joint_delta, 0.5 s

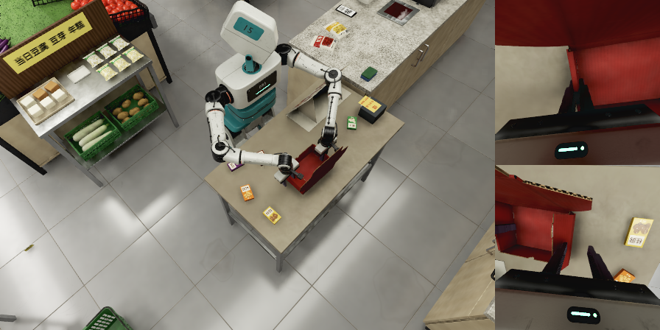R joints 92 36 -95 78 -80 81 -139, 545 -179 121, -1 15 -99, 2 -99 -16, 51. L joints 90 17 -110 71 96 -71 54, 539 102 21, 1 1 -100, 2 -100 -1, 9. Torso joints 359. Base. Camera 1043 -735 1664, -41 26 -88, 64 76 -8

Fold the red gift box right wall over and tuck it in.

R424513538489541410452516 L492496499490502502494498 B500500500
